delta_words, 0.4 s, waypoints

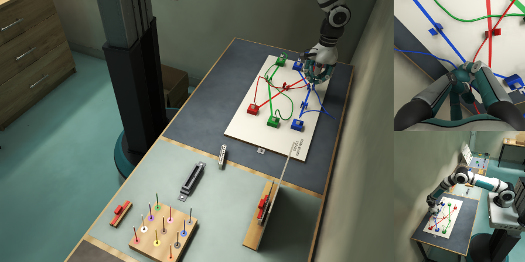R 439 725 933, -6 99 -12, 47 13 87, 19, tips 0 29 98, 8 0 143, 6 -10 116, -5 -11 115, -8 1 143. Base. Camera 1582, -1 73 68, 100 1 0

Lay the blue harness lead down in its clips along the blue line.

R right 12 down 20 away 39 tipaway 0 open 5t500500502i487501492m485498485r514497485l513501492 B499500500
